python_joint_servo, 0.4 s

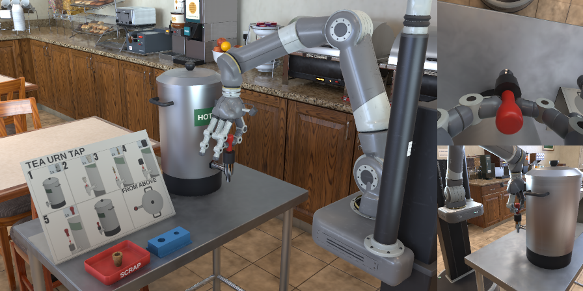R joints 5 18 19 98 -24 76 -108, 571 111 209, -1 6 -100, -19 98 6, 12, tips 0 -21 157, 30 98 175, 0 14 159, -30 98 176. Torso joints 674. Camera -553 1044 759, 73 -58 -35, -62 -78 0
arm.servo_j([0.096, 0.308, 0.335, 1.719, -0.418, 1.329, -1.890])
arm.gripper.move(0.012)
arm.move_thumb(0.000, -0.021, 0.157)
arm.move_index(0.030, 0.098, 0.175)
arm.move_middle(0.000, 0.014, 0.159)
arm.move_ring(-0.030, 0.098, 0.176)
torso.move(0.674)

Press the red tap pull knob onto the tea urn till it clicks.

arm.servo_j([0.095, 0.321, 0.334, 1.733, -0.412, 1.297, -1.877])
arm.gripper.move(0.000)
arm.move_thumb(0.000, -0.010, 0.152)
arm.move_index(0.030, 0.098, 0.176)
arm.move_middle(0.000, -0.004, 0.149)
